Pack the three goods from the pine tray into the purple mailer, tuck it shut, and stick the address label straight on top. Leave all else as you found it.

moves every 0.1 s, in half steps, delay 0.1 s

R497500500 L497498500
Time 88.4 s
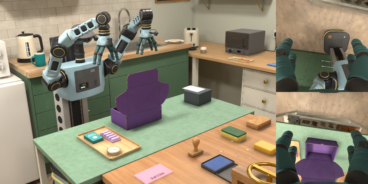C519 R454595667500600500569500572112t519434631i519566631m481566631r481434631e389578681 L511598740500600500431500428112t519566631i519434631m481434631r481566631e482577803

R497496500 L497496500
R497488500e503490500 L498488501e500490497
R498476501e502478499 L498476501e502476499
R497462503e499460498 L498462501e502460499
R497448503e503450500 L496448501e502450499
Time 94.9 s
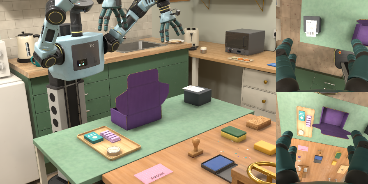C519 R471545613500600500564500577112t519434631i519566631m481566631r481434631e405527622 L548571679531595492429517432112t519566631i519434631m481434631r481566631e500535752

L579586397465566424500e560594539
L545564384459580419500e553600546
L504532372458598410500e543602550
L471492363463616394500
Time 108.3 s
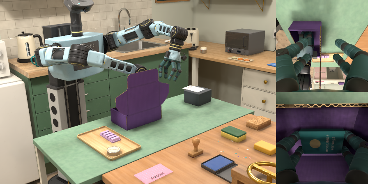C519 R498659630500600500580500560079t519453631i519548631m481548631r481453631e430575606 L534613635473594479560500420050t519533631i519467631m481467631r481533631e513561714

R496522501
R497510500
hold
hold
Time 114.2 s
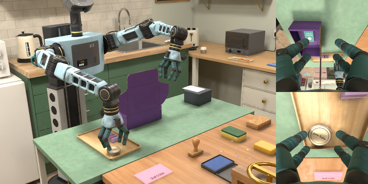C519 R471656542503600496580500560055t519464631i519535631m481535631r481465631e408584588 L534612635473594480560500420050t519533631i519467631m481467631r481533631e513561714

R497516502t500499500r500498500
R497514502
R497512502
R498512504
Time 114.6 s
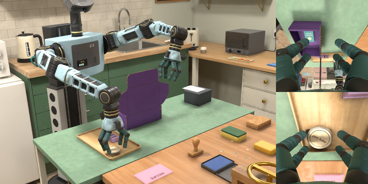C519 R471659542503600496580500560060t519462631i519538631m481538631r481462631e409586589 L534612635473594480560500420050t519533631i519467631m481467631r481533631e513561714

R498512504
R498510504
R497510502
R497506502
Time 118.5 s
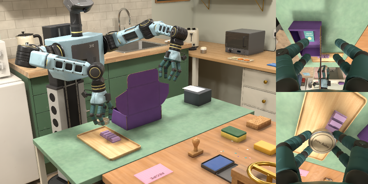C519 R456640572506600497540501592040t519472631i519529631m481529631r481472631e379569583 L534612635472594480560500420050t519533631i519467631m481467631r481533631e513562714

R462492611503448500500
R470496610501448502500
R480498606501450502500
R498500600501450502500e524486503
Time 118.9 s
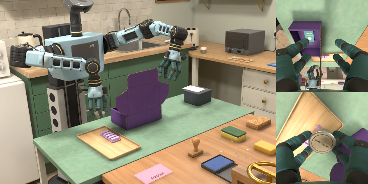C519 R451639589506600499513501599040t519472631i519529631m481529631r481472631e373569583 L534612635473594480560500420050t519533631i519467631m481467631r481533631e513562714

R518502593501450502500
R544504582501448502500
R565504574501448502500
R582506567503450500500
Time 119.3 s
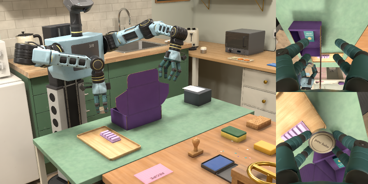C519 R454639603505600500486501599040t519472631i519529631m481529631r481472631e378567583 L534612635473594480560500420050t519533631i519467631m481467631r481533631e513562714

R591506562502450499500
R597506561502450499500
R598506558502450499500
R593504554500454497500
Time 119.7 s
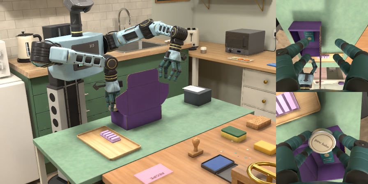C519 R469641613504600502460500591040t519472631i519529631m481529631r481472631e394567585 L534612635473594480560500420050t519533631i519467631m481467631r481533631e513562714

R582504549500460497500
R557502535500472497500
hold
R510500507
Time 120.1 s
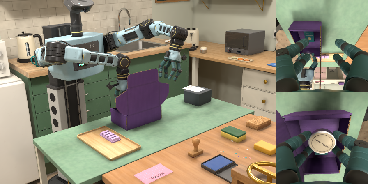C519 R481641620503600503442499581040t519472631i519529631m481529631r481472631e409568591 L535613635473594479560500420050t519533631i519467631m481467631r481533631e513561714

hold
hold
hold
hold
hold
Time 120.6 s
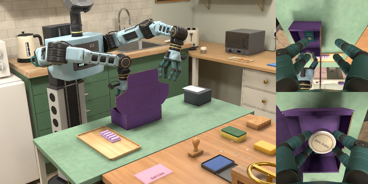C519 R482642620504600503440500580040t519472631i519529631m481529631r481472631e410569591 L534612635473594479560500420050t519533631i519467631m481467631r481533631e513562714

R499500498
hold
hold
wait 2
R500524497
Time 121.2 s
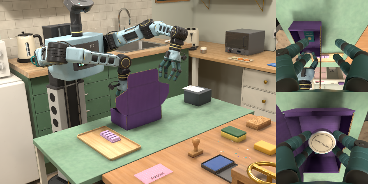C519 R482642620504600503440500580040t519472631i519529631m481529631r481472631e410569591 L534612635473594479560500420050t519533631i519467631m481467631r481533631e513562714

R501550494500498500500
R501576494e517532503
R499586496e521536505
R499578498
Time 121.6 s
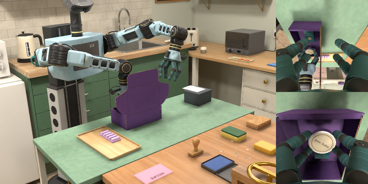C519 R482649619504600504440499580040t519472631i519529631m481529631r481472631e411572591 L534612635473594479560500420050t519533631i519467631m481467631r481533631e513562714

R498564501
R497548500
R497536500
R497522502
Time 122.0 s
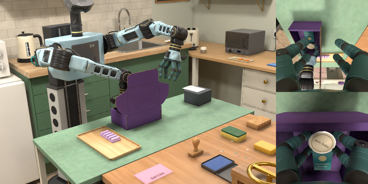C519 R482660619504600504440499580040t519472631i519529631m481529631r481472631e413576592 L534612635473594479560500420050t519533631i519467631m481467631r481533631e513561714

hold
R498502501
R498500501
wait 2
R498498501t500505499i500491498m500491498r500508498
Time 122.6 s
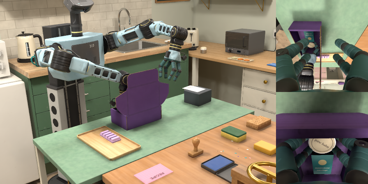C519 R482662619504600503440500580040t519472631i519529631m481529631r481472631e414578592 L534612635473594479560500420050t519533631i519467631m481467631r481533631e513562714

R498496501t500499500i500499500m500499500r500499500
Rt500498500i500502500m500502500r500498500
R498488501t500496500i500504500m500504500r500496500
R498462501t500492500i500508500m500508500r500493500
R496430501i500508500m500508500r500493500
R488400497500502500500i500505500m500505500r500495500
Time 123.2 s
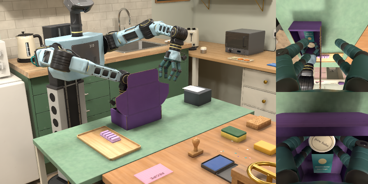C519 R482661619504600503440500580050t519467631i519533631m481533631r481467631e413577592 L534612635473594479560500420050t519533631i519467631m481467631r481533631e513562714

R480388492500506500500r500498500
R473408490500518500500
R470438489500532503500
R470468489500544503500
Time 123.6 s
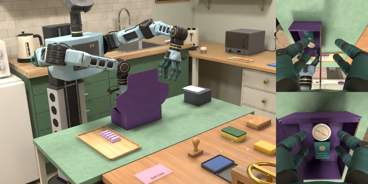C519 R480645618505600503442500582059t519463631i519538631m481538631r481463631e408570590 L534612635472594479560500420050t519533631i519467631m481467631r481533631e513562714

R469482491501550504500
R466490487500552503500
R462492485500552503500e473486493
R460496485500550503500e470486492
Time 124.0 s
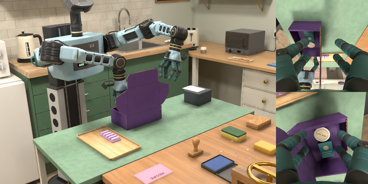C519 R476641616504600502464500593059t519463631i519538631m481538631r481463631e404567589 L534613635472594479560500420050t519533631i519467631m481467631r481533631e513562714

R460496485501550502500
R458500483501550502500
R462500481501552502500
R463502480500552503500
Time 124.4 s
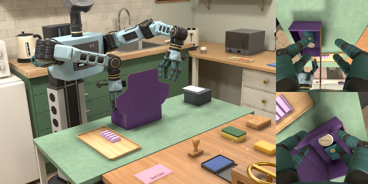C519 R469640613504600501491499600059t519463631i519538631m481538631r481463631e398565587 L534612635472594479560500420050t519533631i519467631m481467631r481533631e513562714

R465502478500552503500
R465502476500550503500
R467504472500550503500
R465508461500550503500
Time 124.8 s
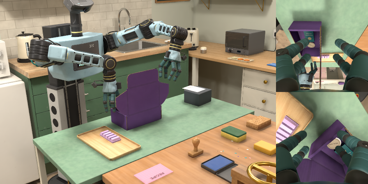C519 R464641610503600500520499598059t519463631i519538631m481538631r481463631e392565586 L534612635472594479560500420050t519533631i519467631m481467631r481533631e513562714

R465512451500552503500
R466516438500552503500
R468518432501552502500
R473518428501552502500e472506495
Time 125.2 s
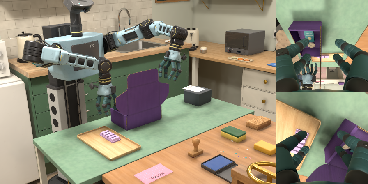C519 R459642603502600500546499589059t519463631i519538631m481538631r481463631e386566584 L534612635473594479560500420050t519533631i519467631m481467631r481533631e513562714

R476520426500550503500e478506496
R479520426500550503500
R480518431500546503500
R484514450498534501500
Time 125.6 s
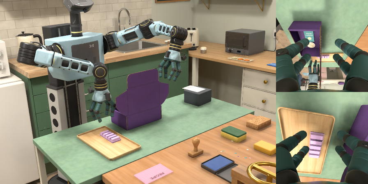C519 R455646591501600500569499573059t519463631i519538631m481538631r481463631e381567583 L534612635473594479560500420050t519533631i519467631m481467631r481533631e513562714

hold
hold
hold
hold
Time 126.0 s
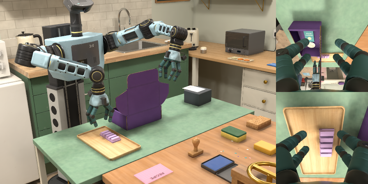C519 R453648584500600500579500562059t519463631i519538631m481538631r481463631e380568583 L534612635473594480560500420050t519533631i519467631m481467631r481533631e513562714

hold
hold
R500498503
R501498504
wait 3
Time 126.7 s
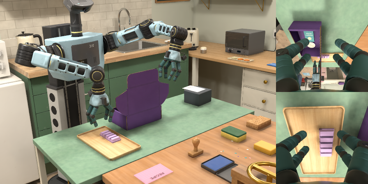C519 R453647584500600500579500562059t519463631i519538631m481538631r481463631e380568583 L534612635473594480560500420050t519533631i519467631m481467631r481533631e513562714

hold
R518512487t500503500i500496500m500496500r500504500
R536528472500502500500t500506499i500491499m500491499r500509499
R553542457t500502500i500497500m500497500r500503500
R556548455t500499500i500502500m500502500r500498500
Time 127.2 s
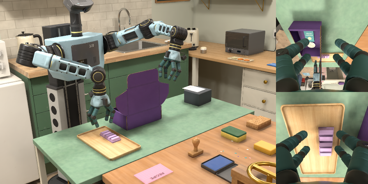C519 R455649583500600500579500562053t519465631i519534631m481534631r481466631e382569583 L534612635473594479560500420050t519533631i519467631m481467631r481533631e513562714

R546548465t500497501
R528548477
R508540487
R496530491
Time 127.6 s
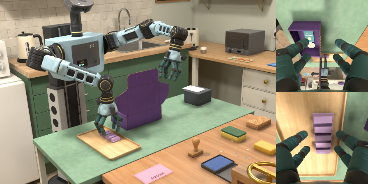C519 R463657577500600500579500561055t519464631i519536631m481536631r481465631e392573583 L534613635473594480560500420050t519533631i519467631m481467631r481533631e513562714

R490524493
R490520493500500500500
hold
hold
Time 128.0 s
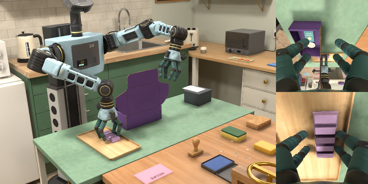C519 R462661575500600500579500561056t519464631i519536631m481536631r481465631e392576583 L534612635473594479560500420050t519533631i519467631m481467631r481533631e513562714

hold
hold
Rt500505500i500495500m500495500r500505500
hold
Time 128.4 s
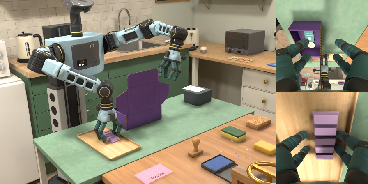C519 R462662575500600500579500561056t519464631i519536631m481536631r481465631e392576583 L534612635473594479560500420050t519533631i519467631m481467631r481533631e513562714

Rt500505500i500495500m500495500r500505500
Rt500505500i500495500m500495500r500505500
Rt500505500i500495500m500495500r500505500
Rt500505500i500495500m500495500r500505500
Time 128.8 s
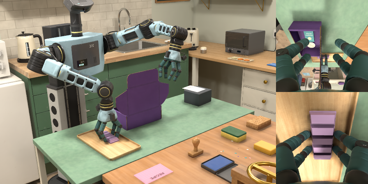C519 R462662575500600500579500561044t519470631i519531631m481531631r481470631e392576583 L534612635473594480560500420050t519533631i519467631m481467631r481533631e513562714

Rt500501500i500499500m500499500r500501500
Rt500505499i500493499m500493499r500507499
Rt500509498i500486497m500486497r500514497
Rt500512496i500482495m500482495r500517495
R498496504t500511497i500483496
R495474506
R489450513
R471434535
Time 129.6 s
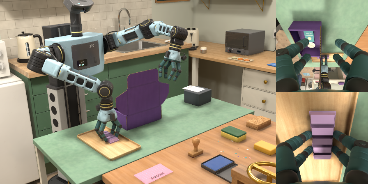C519 R462662575500600500579500561039t519474631i519529631m481528631r481473631e392576583 L534612635473594480560500420050t519533631i519467631m481467631r481533631e513562714

R451432562t500509498
R440434585500498500500e438462500
R442438594500494500500
R461446587501480502500
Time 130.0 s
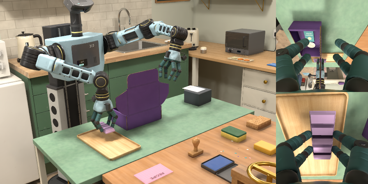C519 R456652582500600500579500561039t519474631i519529631m481528631r481473631e383571583 L534612635472594480560500420050t519533631i519467631m481467631r481533631e513562714

R484456573501466502500
R504464561502456503500
R518466553501450502500
R526470550501448502500
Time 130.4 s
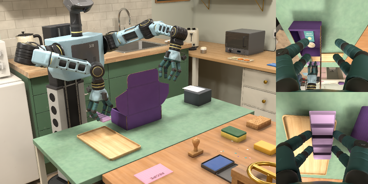C519 R452644594500600499570500572039t519474631i519528631m481528631r481473631e379567583 L534612635473594480560500420050t519533631i519467631m481467631r481533631e513562714

R531472549500448500500
R534478547500448500500
R538482546500450500500
R543488543502450499500
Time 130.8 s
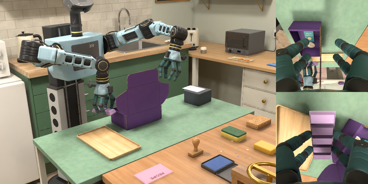C519 R457640602500600499547501588038t519474631i519528631m481528631r481473631e385565584 L534612635473594480560500420050t519533631i519467631m481467631r481533631e513562714

R547492542502450499500e557494514
R549498541502450499500e560496516
R551500540500448500500
R551504540500448500500
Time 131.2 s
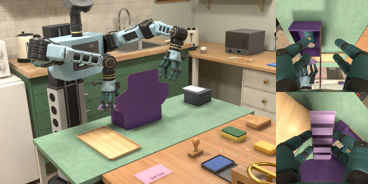C519 R464639608500600500521500598038t519474631i519528631m481528631r481473631e393564586 L534612635473594480560500420050t519533631i519467631m481467631r481533631e513562714

R552506539500448500500
R552506539502450499500
R551506537502450499500
R551504537500450497500
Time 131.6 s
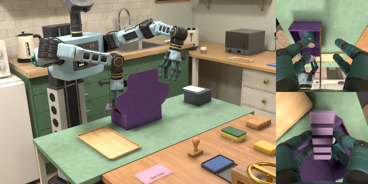C519 R472640614499600500493500600038t519474631i519528631m481528631r481473631e403564589 L534612635473594480560500420050t519533631i519467631m481467631r481533631e513561714

R551504537500450497500
R552504539499450498500
R552504539499448498500
R552506539499448498500
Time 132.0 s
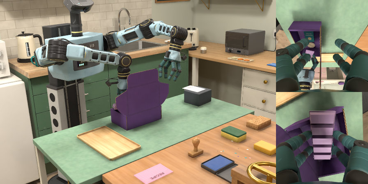C519 R481640620499600500466500594038t519474631i519528631m481528631r481473631e412567593 L534612635473594480560500420050t519533631i519467631m481467631r481533631e513561714

R549504534500452497500
R536504526502466499500
hold
hold
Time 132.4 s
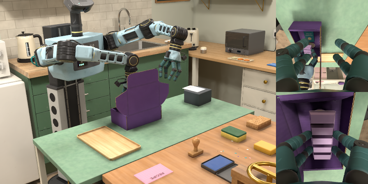C519 R489641625499600500443500582038t519474631i519528631m481528631r481473631e419569597 L534612635473594479560500420050t519533631i519467631m481467631r481533631e513561714

hold
hold
R497498500499500498500
hold
R499514498
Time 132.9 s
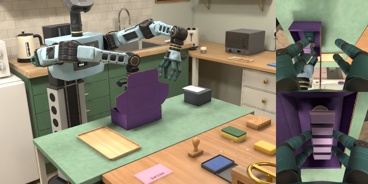C519 R490642626500600500440500580038t519474631i519528631m481528631r481473631e420569598 L534612635473594479560500420050t519533631i519467631m481467631r481533631e513561714

R500546497
R502572496
R500580497
R500572500
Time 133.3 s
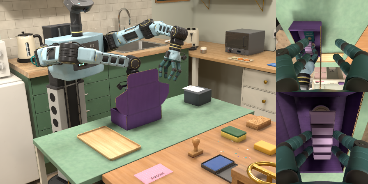C519 R490647625500600500440500580038t519474631i519528631m481528631r481473631e421572598 L534612635473594479560500420050t519533631i519467631m481467631r481533631e513561714

R498556501
R498538501
R497522502
hold
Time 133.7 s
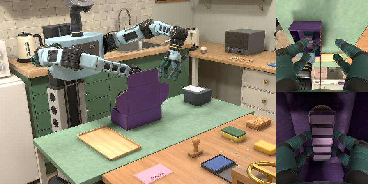C519 R491657625500600500440500580038t519474631i519528631m481528631r481473631e423577599 L534612635473594479560500420050t519533631i519467631m481467631r481533631e513561714

hold
R497500500
hold
Rt500507498i500488497m500489497r500512497
R497498500t500502499i500496499m500496499r500504499
Rt500499500i500501500m500501500r500499500
R497496500t500497500i500503500m500503500r500497500
R498490501t500495500i500505500m500505500r500495500
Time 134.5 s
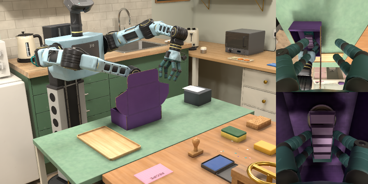C519 R491658625500600500440500580040t519473630i519529631m481528630r481472631e423578599 L534612635473594479560500420050t519533631i519467631m481467631r481533631e513561714

R498462501t500491500i500508500m500508500r500491500
R496426501t500493500i500506500m500506500r500493500e489458498
R485392493500500497500i500503500
R471372487504500495500
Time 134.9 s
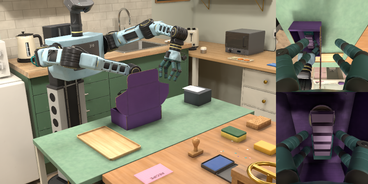C519 R491654625500600500440500580054t519465631i519535631m481535631r481465631e422575598 L534613635472594479560500420050t519533631i519467631m481467631r481533631e513561714

R444372474507500490500
R422378460514500485500
R405388450516500481500
R399392445518500480500t500500501m500500501
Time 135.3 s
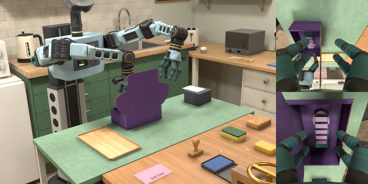C519 R484634622505600502440501580056t519464630i519536631m481536630r481464631e411565593 L535612635472594479560500420050t519533631i519467631m481467631r481533631e513562714

R403398437518500480500
R415404426518498480500
R454428405518498480500
R495452386516500481500
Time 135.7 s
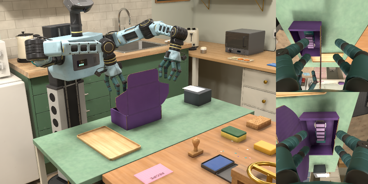C519 R470618612517598512440501580056t519464631i519536631m481536631r481464631e386564585 L534612635473594479560500420050t519533631i519467631m481467631r481533631e513562714

R527478383512500486500
R540492398509500489500
R533500432
hold
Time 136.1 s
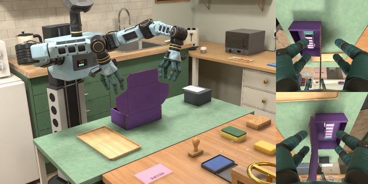C519 R471612595526595520440500580056t519464631i519536631m481536631r481464631e380567583 L534612635473594480560500420050t519533631i519467631m481467631r481533631e513562714

hold
hold
hold
hold
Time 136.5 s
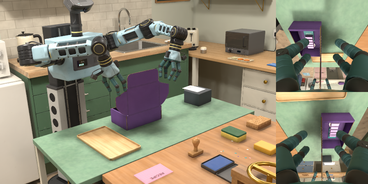C519 R473612590527594521440500580056t519464631i519536631m481536631r481464631e382568583 L534612635473594479560500420050t519533631i519467631m481467631r481533631e513561714

R501508502t500505500i500495501m500495500r500505501 L495508503t500495500i500505500m500505500r500495500
R503518505 L491518504
R505526507t500505499i500495500m500495499r500505500e507502500 L488524504t500495500i500505500m500505500r500494500
R506528508t500505500i500495500m500495500r500505500 L487528502t500495500i500505500m500505500r500494500
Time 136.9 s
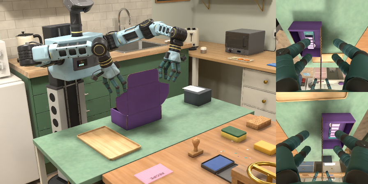C519 R474614591527594520440500580048t519468631i519532632m481533631r481467631e382568583 L534614635473594479560500420043t519529631i519470631m481470631r481529631e513562715

R506528508t500505500i500494500m500495500r500505500 L487528499t500495500i500505500m500505500r500494500
R506528508t500505500m500495500r500505500 L489530498t500495500i500505500m500505500r500494500
R506530508t500505500i500494500m500495500r500505500 L489530495t500495500i500505500m500506500r500494500
R506530508t500505500i500494500m500495500r500505500 L489528495t500495500i500505500m500505500r500494500
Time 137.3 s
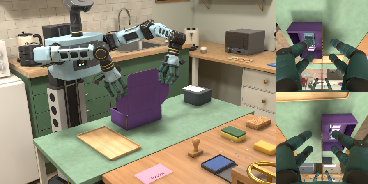C519 R475619591527594520440500580037t519474631i519526631m481527631r481473631e383569583 L532619635473594480560500420031t519523631i519476631m481476631r481522631e514563715

R507528510t500505500i500494500m500495500r500505500 L489528495t500495500i500505500m500505500r500494500
R506526508t500505500i500494500m500495500r500505500 L490526497t500495500i500505500m500505500r500494500
R505518507t500505500i500494500m500495500r500505500 L492520499t500495500i500505500m500505500r500494500
Rt500505500i500494500m500495500r500505500 Lt500495500i500505500m500505500r500494500
